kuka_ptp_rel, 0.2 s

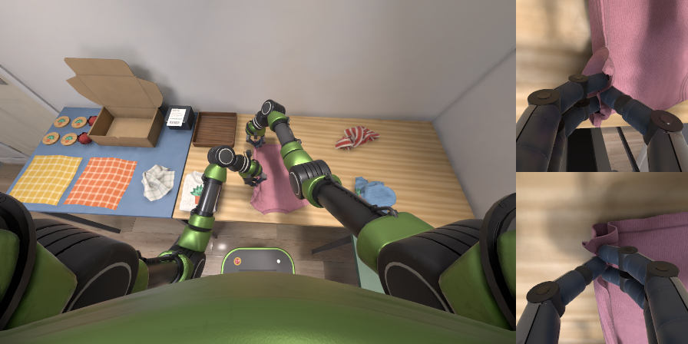R joints -16 38 48 39 -77 99, 661 11 50, 0 0 -100, 0 -100 0, 0, tips 0 -4 145, 12 6 146, -12 6 146. L joints -16 -2 110 49 -89 114, 432 6 100, 0 -20 -98, 0 -98 20, 0, tips 0 6 144, 12 -4 146, -12 -1 146. Torso joints 667. Base. Head 0 63. Camera 97 0 852, 45 0 -89, 0 -100 0

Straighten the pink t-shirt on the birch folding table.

R: PTP_REL {A1 0.62, A2 -0.42, A3 0.43, A4 0.07, A5 -0.40, A6 -0.48}
L: PTP_REL {A1 -1.82, A2 -0.08, A3 -1.27, A4 0.30, A5 4.32, A6 2.07}
